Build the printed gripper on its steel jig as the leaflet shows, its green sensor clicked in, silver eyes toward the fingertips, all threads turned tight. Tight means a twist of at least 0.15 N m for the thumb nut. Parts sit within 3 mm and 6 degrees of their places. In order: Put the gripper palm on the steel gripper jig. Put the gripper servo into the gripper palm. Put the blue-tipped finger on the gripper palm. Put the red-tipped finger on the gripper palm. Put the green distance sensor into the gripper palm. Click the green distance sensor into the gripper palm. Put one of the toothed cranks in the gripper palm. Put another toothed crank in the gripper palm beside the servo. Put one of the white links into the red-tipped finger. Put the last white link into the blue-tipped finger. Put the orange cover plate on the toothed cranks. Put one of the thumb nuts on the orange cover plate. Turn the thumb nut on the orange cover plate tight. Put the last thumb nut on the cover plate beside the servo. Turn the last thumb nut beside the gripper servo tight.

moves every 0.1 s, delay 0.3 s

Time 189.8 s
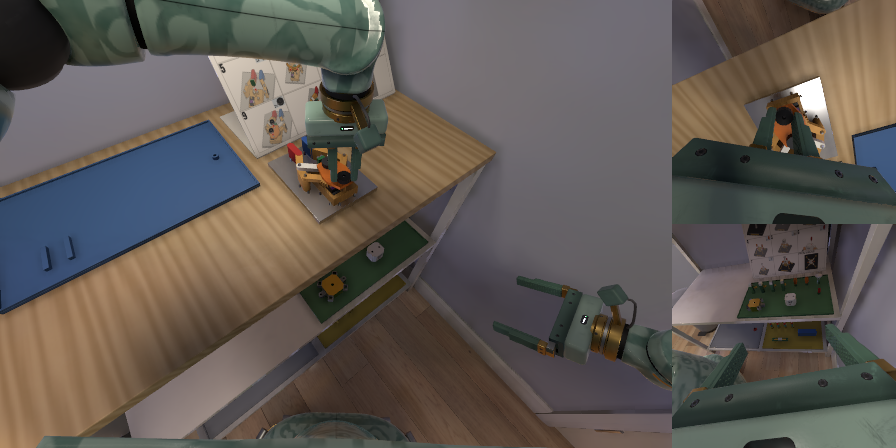C555 R588637298436553556565499576110e628572204 L506589336500600499400500506024e442519307

L500500499500556499500
L500500499499556499500
L500500499499556500500
L500500499499556500500
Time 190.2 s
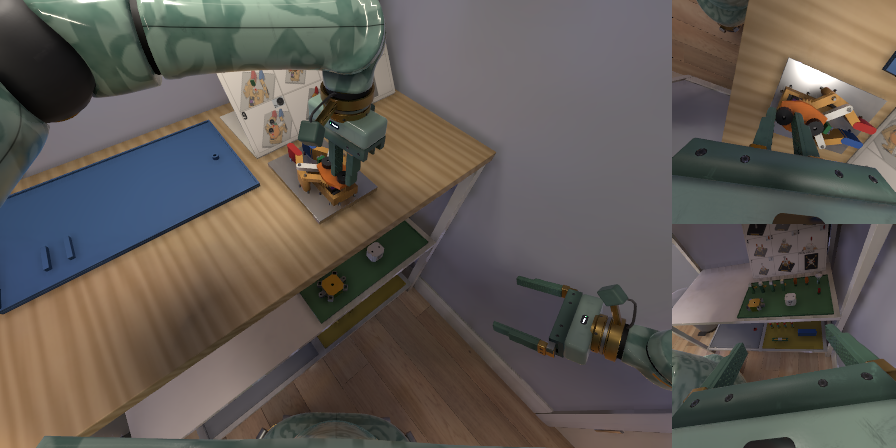C555 R588638298436553556565499576110e628572204 L506589336499600499445500584024e440529309

L500500499499557500500
L500500499499557499500
L500501499499556499500
L500501499500556500500
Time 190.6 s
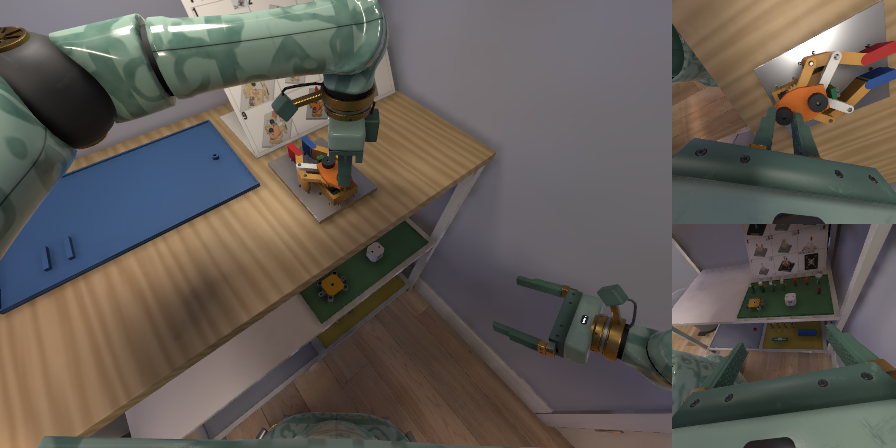C555 R588638298436553556565499576110e628572204 L506588337499600499514501599024e440535309

L499500499500556500500
L499500499500556500500
L500500499500556500500
L500500499500557500500
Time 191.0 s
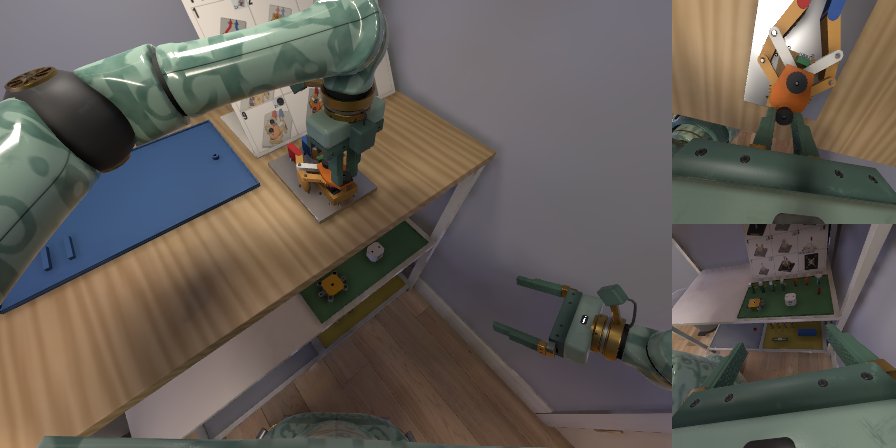C555 R588638298436553556565499576110e628572204 L507589337500600499583501556024e440542309

L500500499500557500500
L500500499500555500500e506519496
L500500500499550500500
L500500500499542500500e503507499
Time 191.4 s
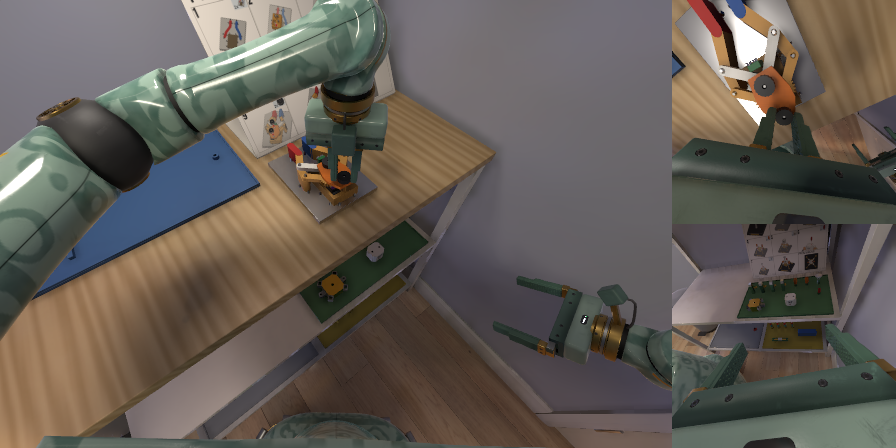C555 R588637298436553556565499576110e628572204 L507589336499600500597500477024e442549308

L500500499500530499500
L500500499500519499510
L500500499500509500507
L500500500500499500500
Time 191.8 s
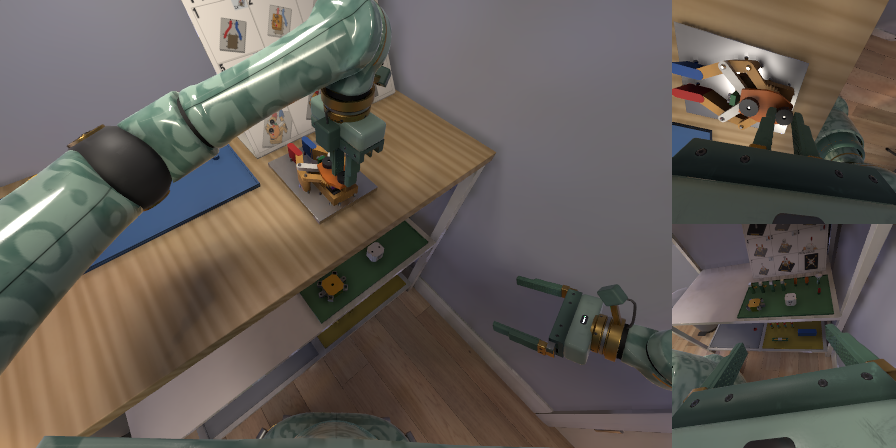C555 R588637298436553556565499576110e628572204 L506588337500600500553500415024e444555307

L500499500500478500500
L499499500500458500500
L499499499500448501500
L500499499500446500500
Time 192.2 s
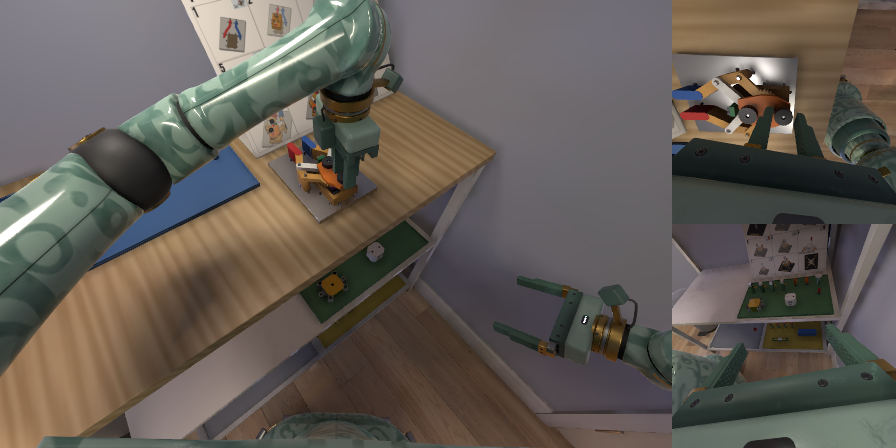C555 R588637298436553556565499576110e628572204 L507588336500600500543500410031e444555307

L500499500500446500500
L500499500500446500500
L500499499500446500500
L500499499500446500500
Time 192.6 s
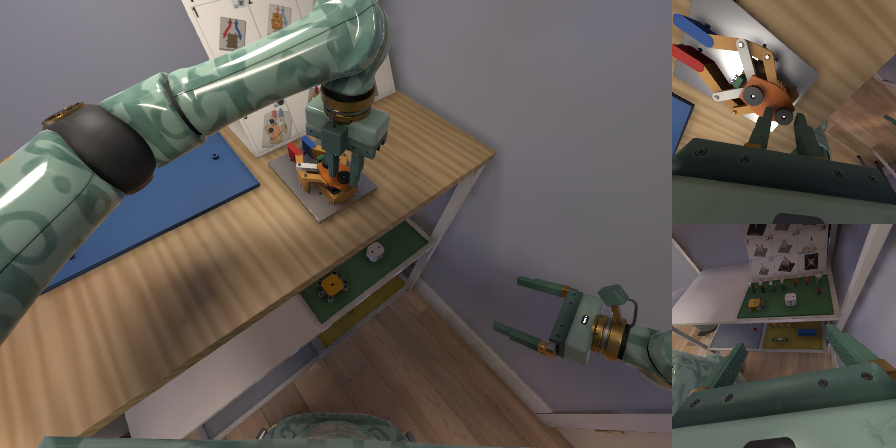C555 R588637298436553556565499576110e628572204 L506588336499600500591500458031e441548308

L500499500500447500500
L499499500500447501500
L500499499500446501500
L500499499500446500500
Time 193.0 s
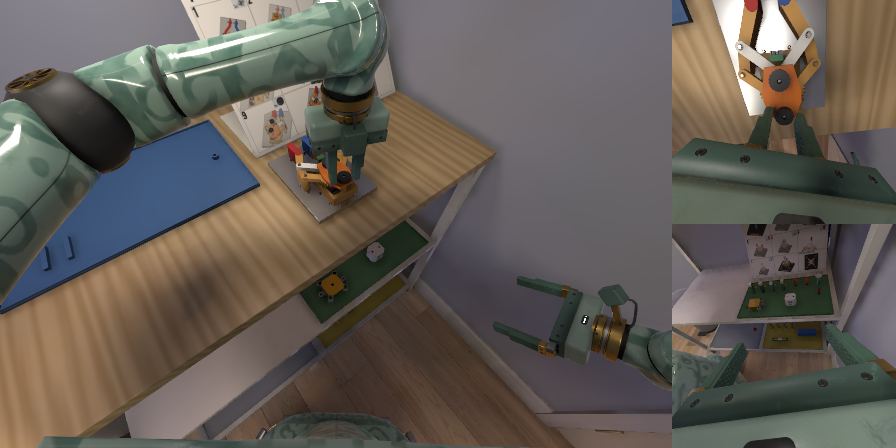C555 R588637298436553556565499576110e628572204 L507588336500600499594501535031e440541309

L500499499500447500500
L499499500500446500500
L500499500500446500500
L500499500500446500500
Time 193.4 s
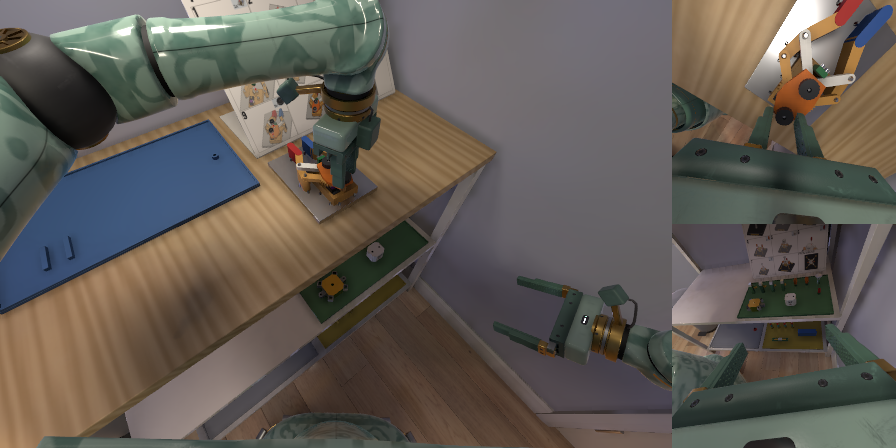C555 R588637298436553556565499576110e628572204 L507588336499600499541501591031e440533309

L500499500500447500500
L500499499500447500500
L500499499500447501500
L500499499500446501500
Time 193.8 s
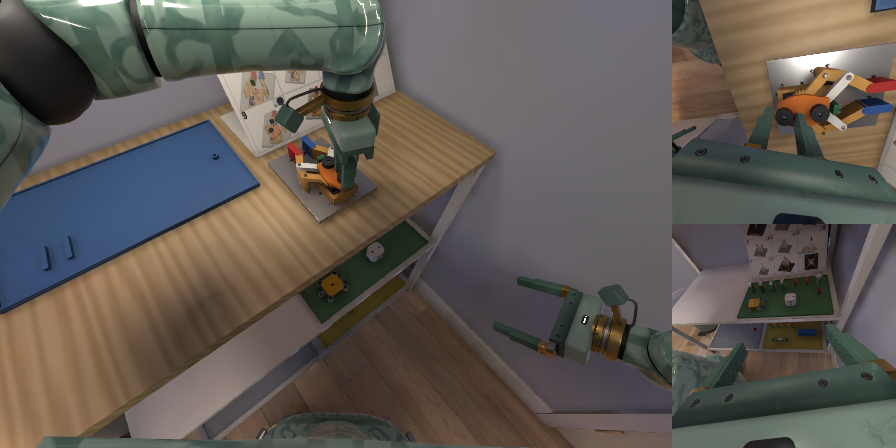C555 R588637298436553556565499576110e628572204 L506588336500600499463501593031e440526309

L500499500500446500500
L500499500500446500500
L499499500501447500500
L499499499501450500500
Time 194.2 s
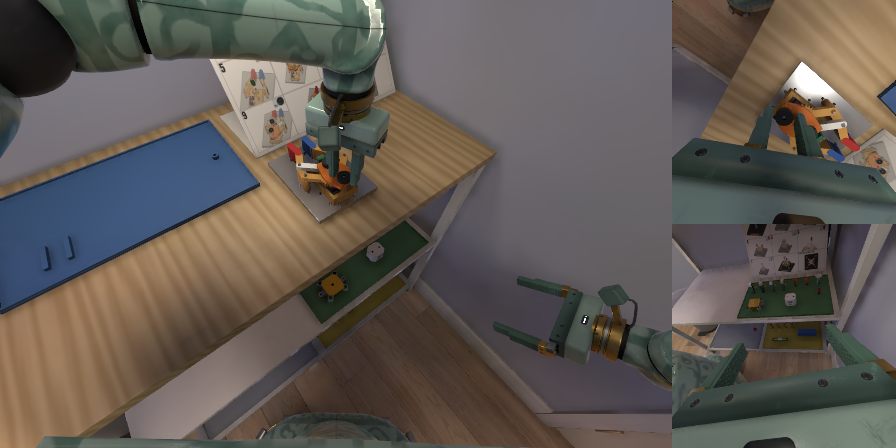C555 R588637298436553556565499576110e628572204 L506588336499600499408500540031e442519307

L500499499500468500500
hold
L500500500
hold
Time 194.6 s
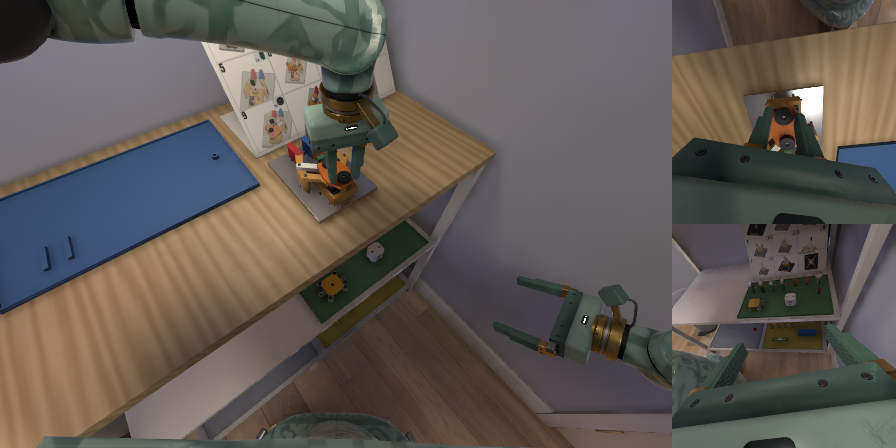C555 R588637298436553556565499576110e628572204 L506588336500600499407500464031e444512305

L499499499500500500500
L500499500
L500500500500500500470
L500500500
hold
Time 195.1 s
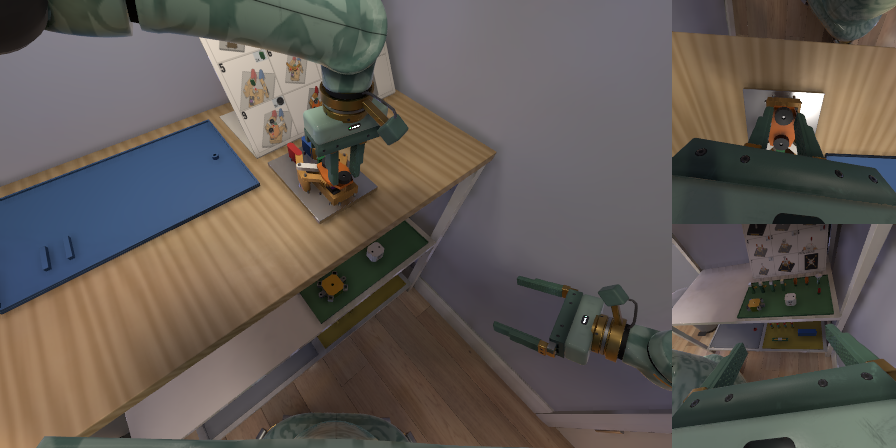C555 R588637298436553556565499576110e628572204 L506588336500600499411499455031e445511305

hold
L500499499500504500500
L500500499500522500500
L500500499500541500500
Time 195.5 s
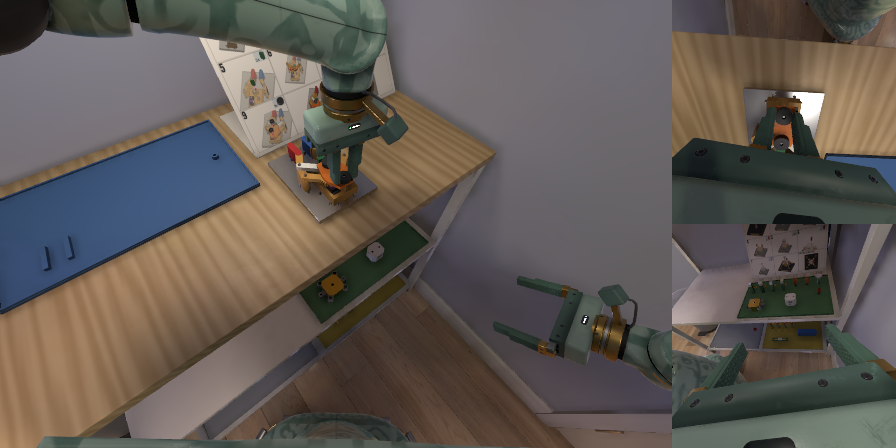C555 R588637298436553556565499576110e628572204 L506588336500600499411499455024e445512305

L500500500500551499500
L500500500499554499500
L500500499499554500500
L500501499500553500500
